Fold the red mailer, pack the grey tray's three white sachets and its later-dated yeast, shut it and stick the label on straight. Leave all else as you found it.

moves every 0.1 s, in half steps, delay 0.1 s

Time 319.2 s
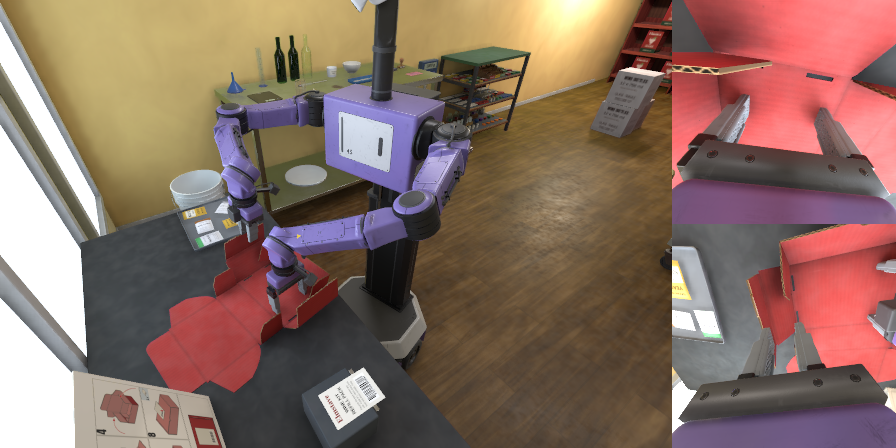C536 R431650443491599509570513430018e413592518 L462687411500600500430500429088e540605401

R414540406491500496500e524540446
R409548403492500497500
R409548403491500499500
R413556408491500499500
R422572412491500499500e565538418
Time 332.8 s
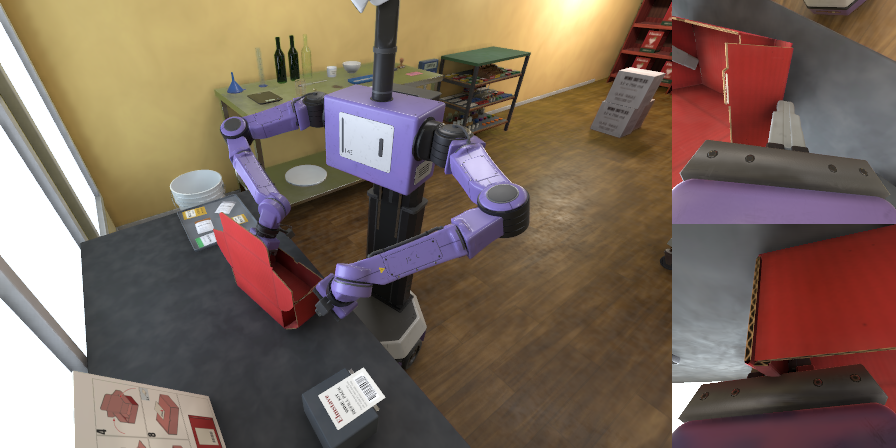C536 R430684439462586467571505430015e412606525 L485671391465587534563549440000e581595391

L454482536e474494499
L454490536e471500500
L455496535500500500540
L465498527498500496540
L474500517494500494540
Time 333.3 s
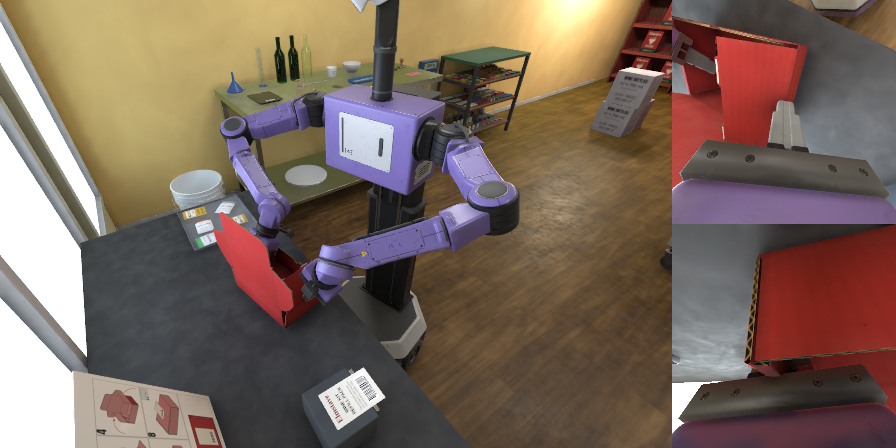C536 R430684439462586467571505430015e412606525 L477667399465587533563549440000e575594391

L479504513494500494523
L478510514494500494500
L473514518492500490500
L471514522487500487500
L476518518478500476500
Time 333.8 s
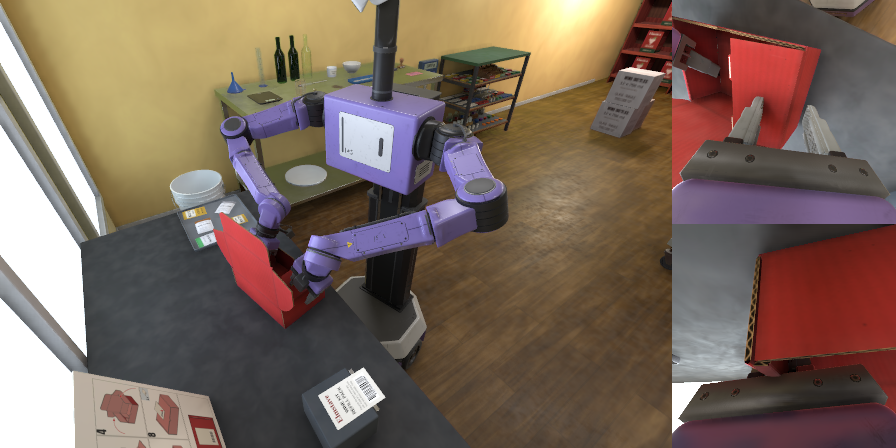C536 R430684439462586467571505430015e412606525 L472668403469590530565543438054e568592391

L483526510469500464500
L491534503461500457500e400466527
L494540498460500456500
L499544494469500467500
L502544489479500481492
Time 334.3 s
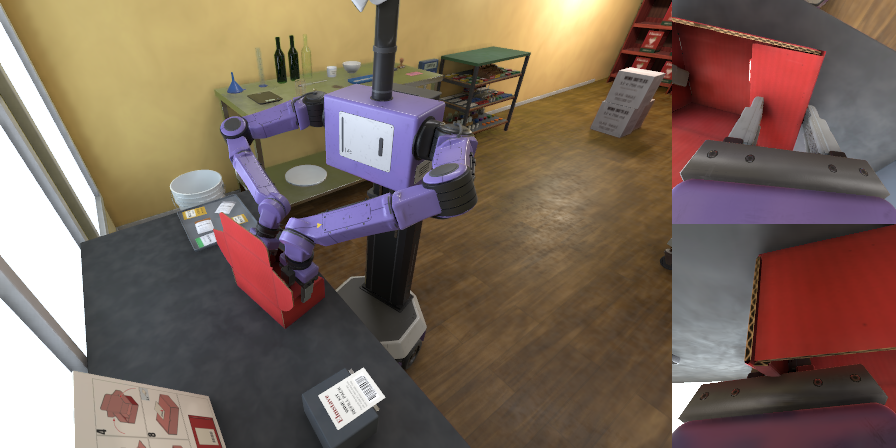C536 R430684439462586467571505430015e413606525 L470672406491599509572512432054e551585395

L502544482480500501500
L500540478473500518483
L496536478463500533500e522488493
L491528477455500542476e522488493
L488524478453500545500e516496494
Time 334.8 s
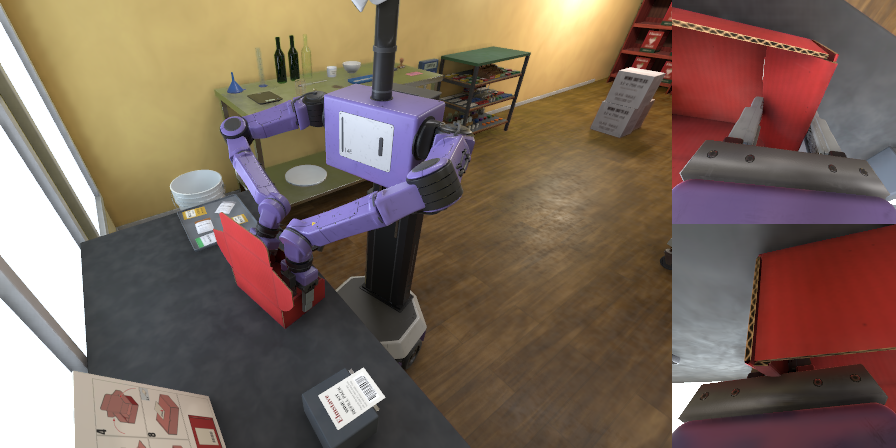C536 R430684439462586467571505430015e413606525 L470680403490599489573499431052e546584397

R491524499 L486524481457502543494e508510496
L491520482467502528500
L497516486479500510491
L503508485488498497500
R491524499 L502506487490498493493
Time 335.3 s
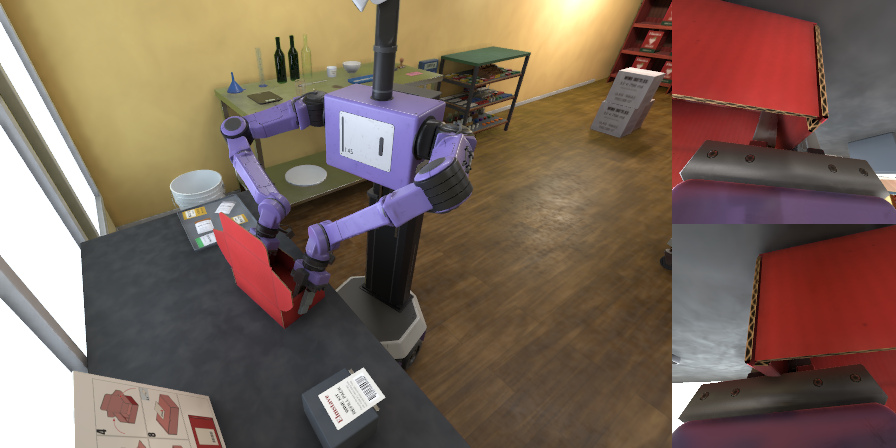C536 R430684439462586467571505430015e413606525 L470682400465586463572499430020e549583396

L502508487490498493500
L499510490
L498516492
L498524492
L498532492
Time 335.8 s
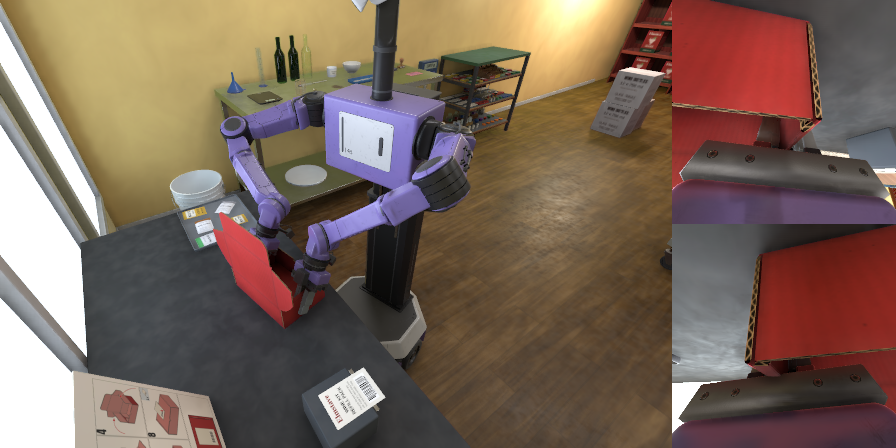C536 R430684439462586467571505430015e413606525 L470682399467586461571495430016e548583397

L497538493
L497544493498498496500
L497548493
L497548493
hold
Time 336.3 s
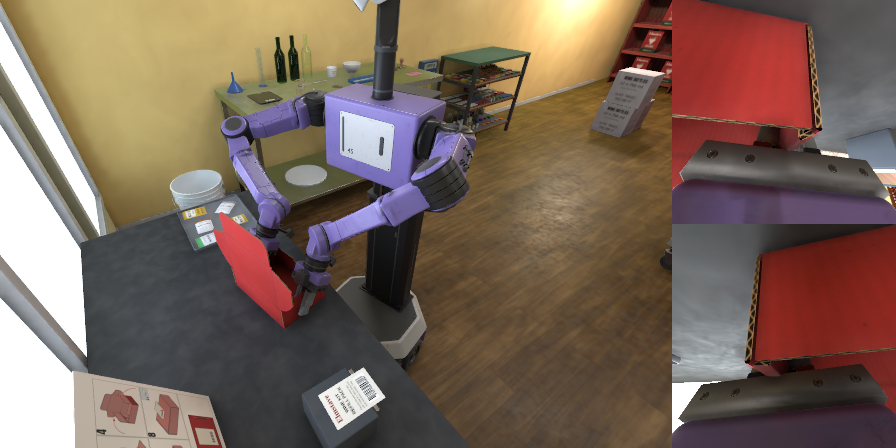C536 R430684439462586467571505430015e413606525 L470683399467586460572495431016e548583397

R491524499
hold
hold
hold
R491514499 L496522492
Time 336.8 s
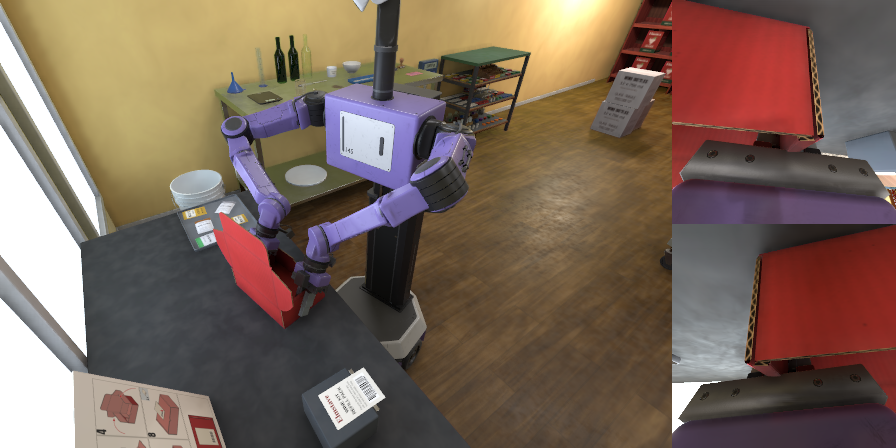C536 R430684439462586467571505430015e413606525 L471684399468586460572495431015e547584397

R488504499 L493508493
R467502499 L473504494
R446502498 L451502494496498499500
R429502498499498504500 L437502496496496499500
R429502498499496504500e494498523 L439502498
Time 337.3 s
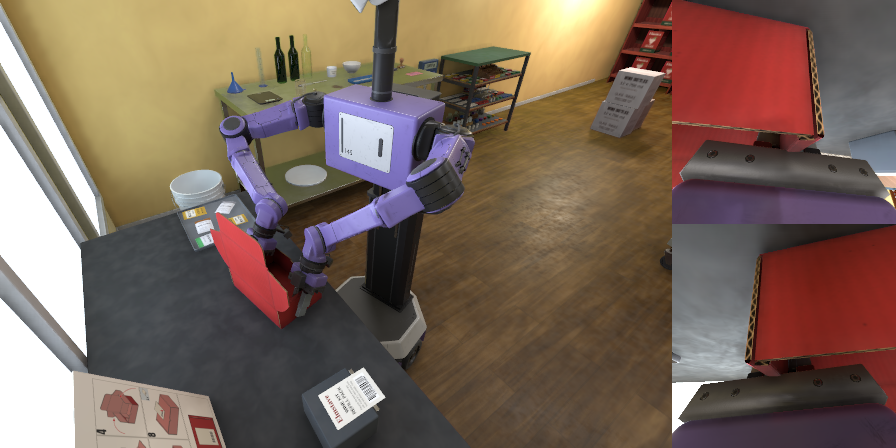C536 R426684439461586468571505430015e412605526 L467684399468586461572495431015e545584398

R448504499 L456504497
R471504497
hold
R493504500
hold
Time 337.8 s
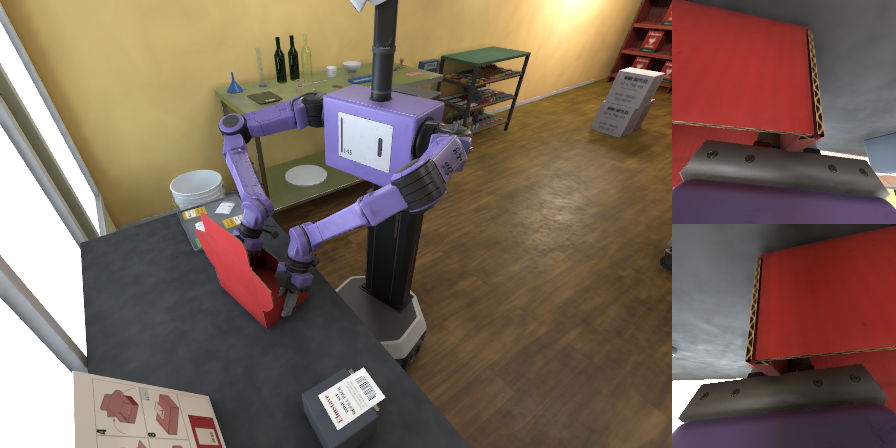C536 R418684439462586467572505431015e411605529 L459684399469586460573495432015e539585401

L499504497
R495500497499500502517 L499500497498500499517
R497492491496498495500 L498492499503500502500
R502468494501498488500 L501468506512500501500e524484490
R513432506509498480500 L510434517520500492500e534462489
R522398522520498475500 L520402523526500483500e539442492
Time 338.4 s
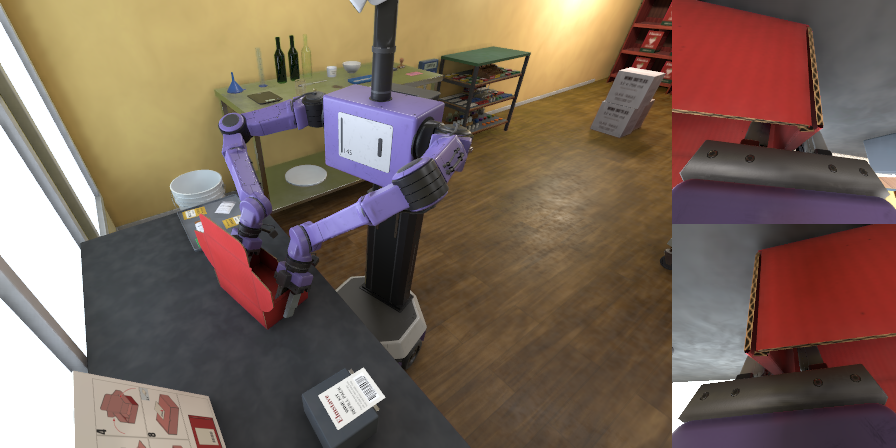C536 R417683438465587466573503431032e411604530 L459683399468587462573497432032e540584400

R523382537526500472500 L531386526530500477500e542436495
R508398556525502473500 L534398521527506477500e546452492
R481430579520506477500 L532428507522520481500
R453464599514510483500 L529460493515532488500
R438484610511512488500e498498607 L528478483512540493500
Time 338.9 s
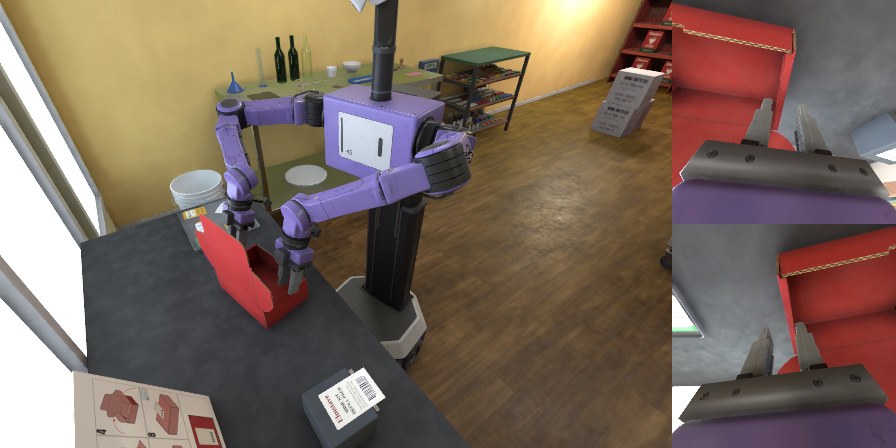C536 R419662446481596479572499431032e409593537 L465663403479596479571500429032e550574398

R432494616509512489500 L529488478509542494500
R432498616509510489500 L531492475509544494500
R430498615508510491500 L532494473509544494500
R430498615508512491500 L533496472508544496500
R430498615508512491500 L532496473508542496500e539526488
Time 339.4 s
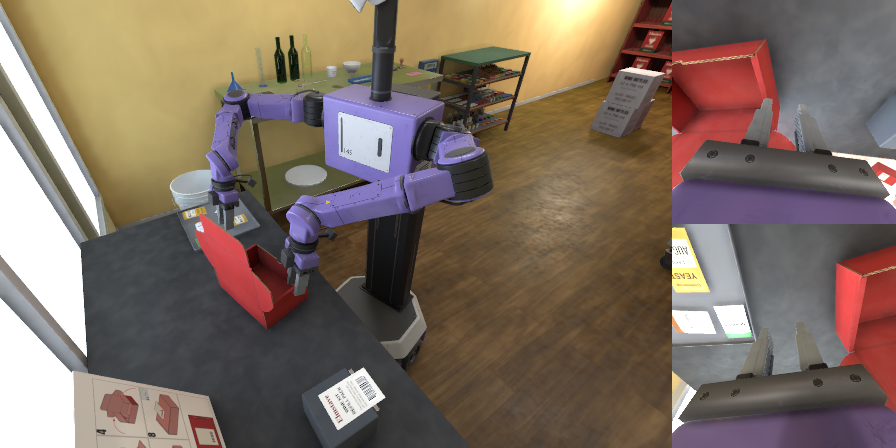C536 R406660470488598486567498425032e410592560 L471659398480598493546503411032e560577394

R430498615509512489500 L532494473508542496500
R430498615508512491530 L532494473508542496500
R430498615508512491500 L532494471508544496500
R430498615508512491500 L531496472508544496500
R430498612508512491500 L531496472508544496500
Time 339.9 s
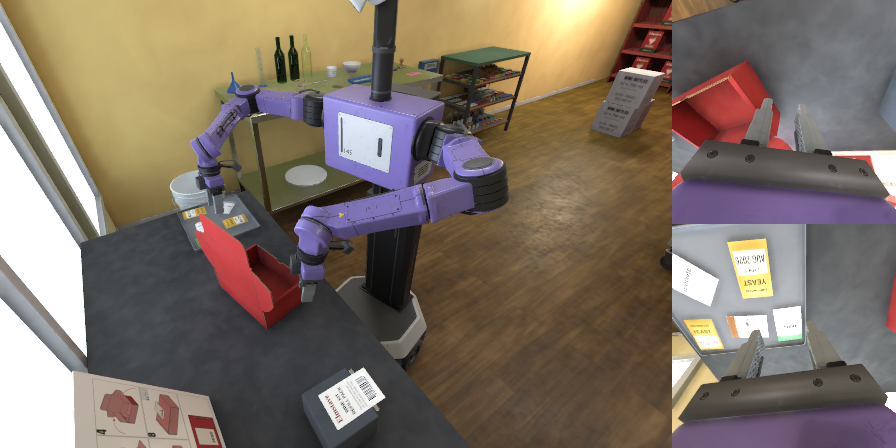C536 R391660494493600493560498420062e417593578 L477658392483598505516507402032e568581392

R430498612508512491500 L526496479508536496500
R431498613508510491500 L516498487
R442498594507508493500
R465498559 L501500498
hold
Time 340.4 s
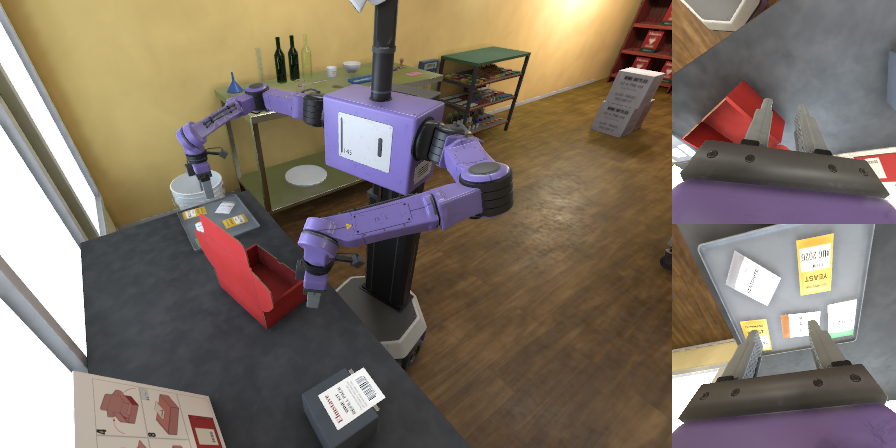C536 R376659518500600498553499415062e423594588 L482657388487598513494512401032e570583392

hold
hold
hold
hold
hold
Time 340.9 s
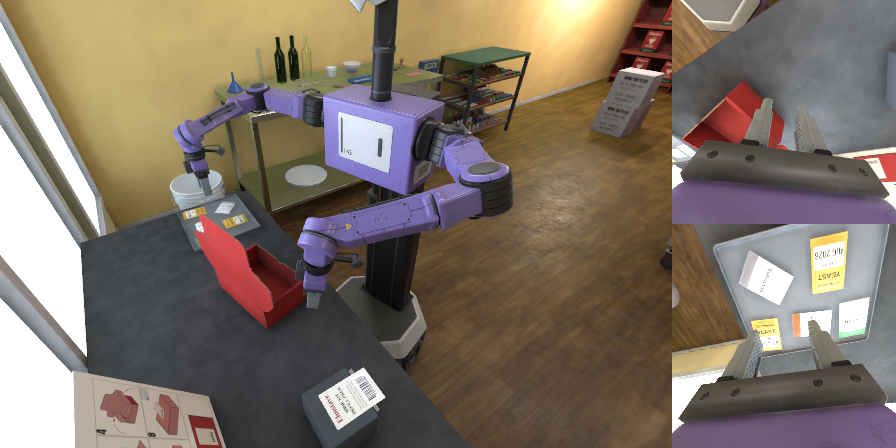C536 R375659521500600499552499415062e424594588 L482657388487598513494512401032e570583392

L501498503
R503498502 L502496504
L504496505
hold
hold
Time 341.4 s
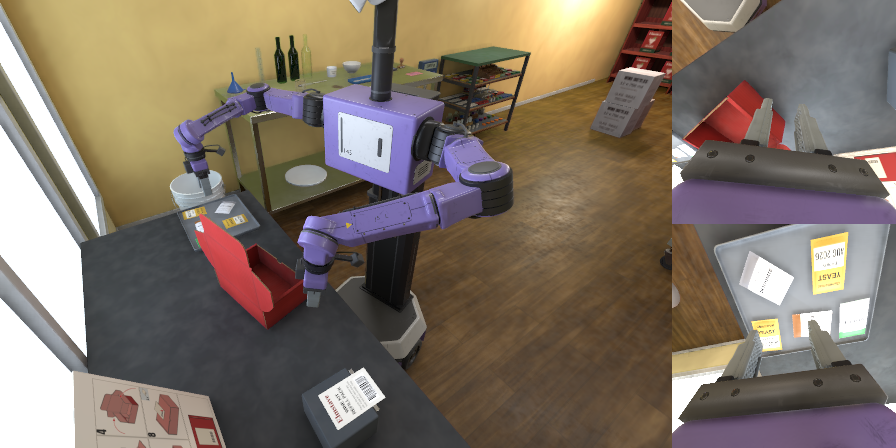C536 R375659521500600500552499415062e424594589 L482657389487598512494512401032e570582392

hold
R476520503500504500500
R452542506500504500505
R435560511502506501500
R430566511502506501500
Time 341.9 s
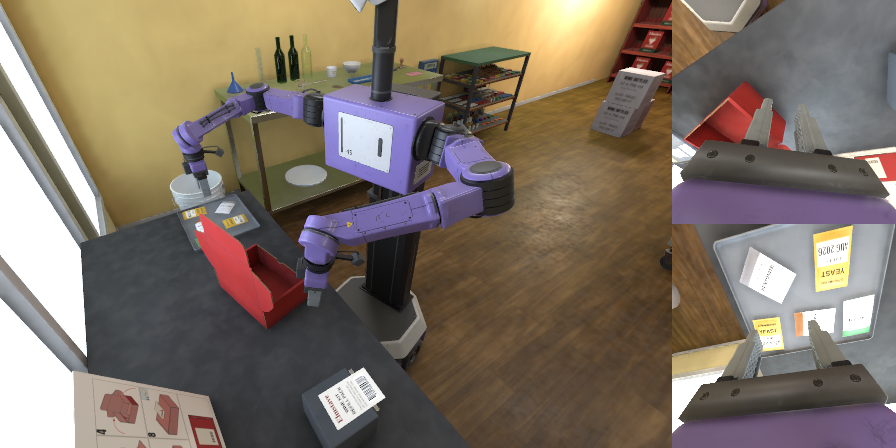C536 R372661522500600499551499414067e423594587 L483657389487598512494512401032e570582392

R428566510
R431562509500506500500
R451542508
R473522504499502502500
hold
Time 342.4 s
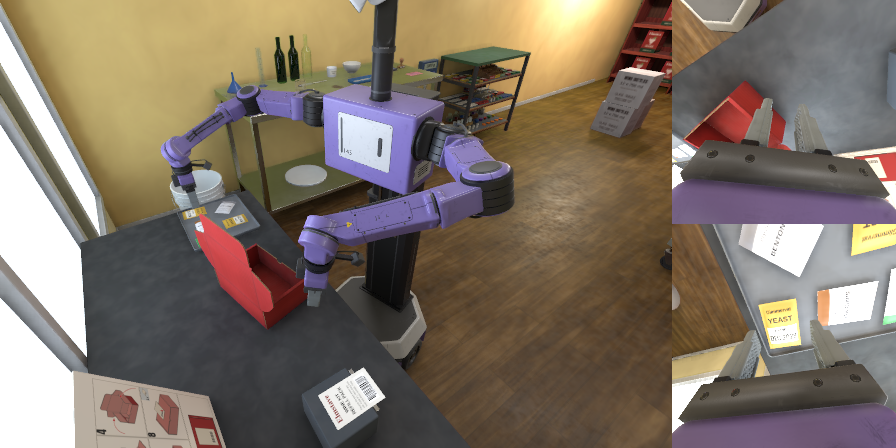C536 R358674524501600500548500412067e417595578 L482657389487598512494512401032e570582392

hold
hold
hold
R506528499500504500495
R511554498500508500500e498514492
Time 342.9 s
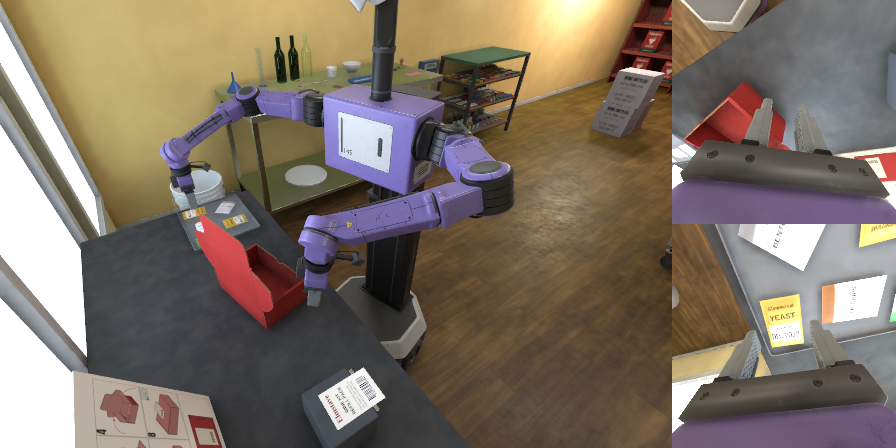C536 R357675524500600500548500412067e417595577 L482657389487598512494512401032e570582392

R511566498e496518488
R507554497
R503532499
R502516501
hold
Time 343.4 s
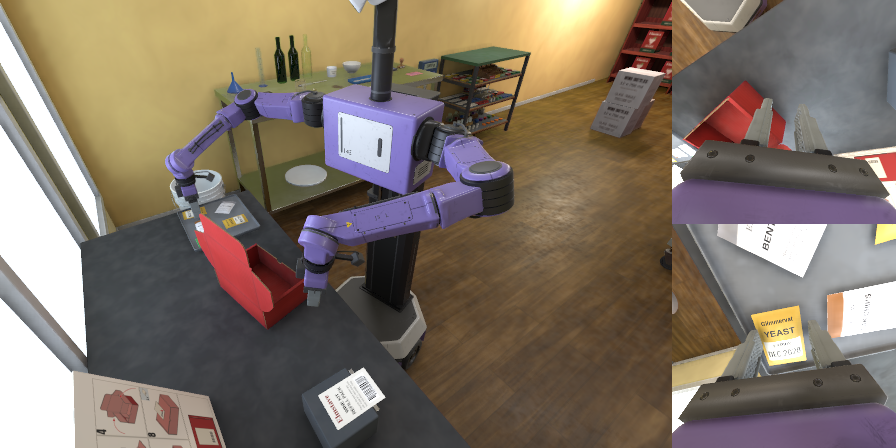C536 R358686524500600500545500411062e416597575 L482657389487598512494512401032e570582392

hold
hold
R500500500500500500463
hold
R500500500
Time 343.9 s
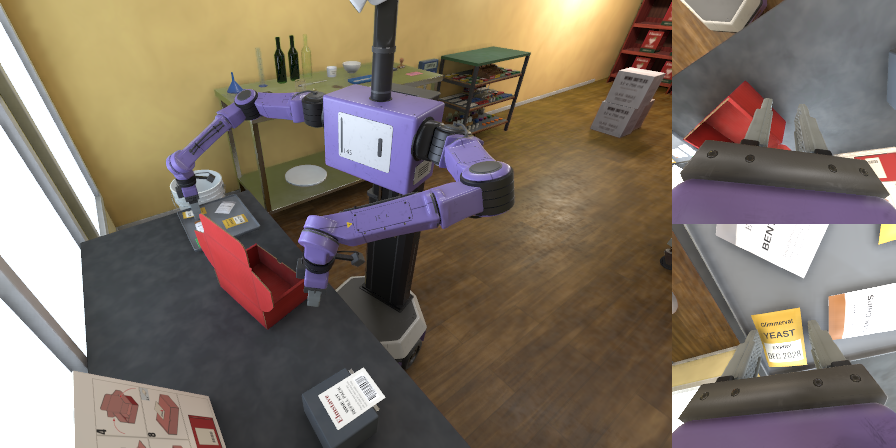C536 R358686524500600500545500411060e416597575 L482657389487598512494512401032e570582392

hold
hold
hold
R501478498
R502434497
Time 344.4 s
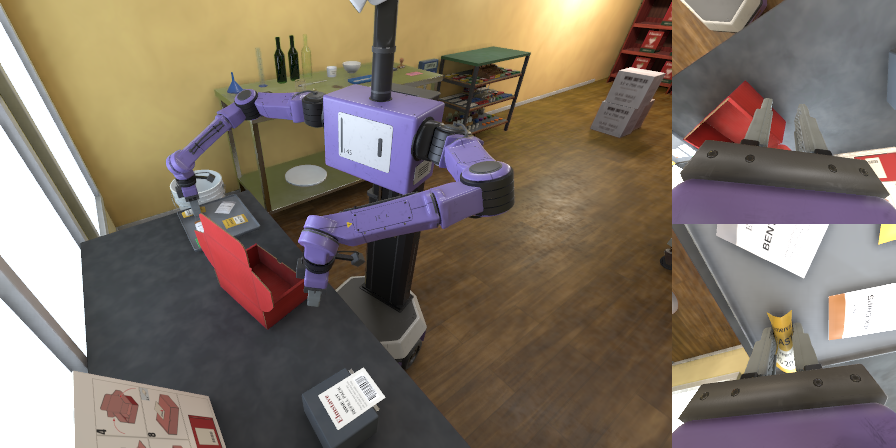C536 R358686524500600500545500411025e416597575 L482657389487598512494512401032e570582392

R509394487
R522376471
R528396468
R521436476
hold
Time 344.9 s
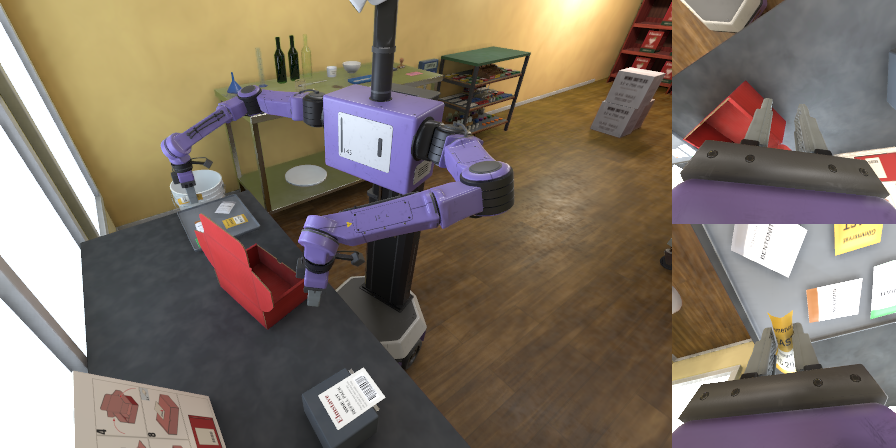C536 R361667520500600500545500411025e418594579 L483657389487598512494512401032e570582392

hold
hold
hold
R530484467500496500500
R557470433497494501500
